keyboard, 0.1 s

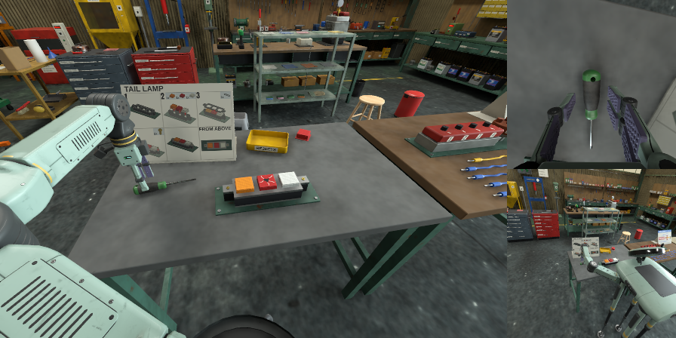R -360 443 472, 0 100 0, -34 0 94, 54. Base. Head -7 40. Camera 496, 0 64 76, 100 0 0

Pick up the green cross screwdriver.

> f9
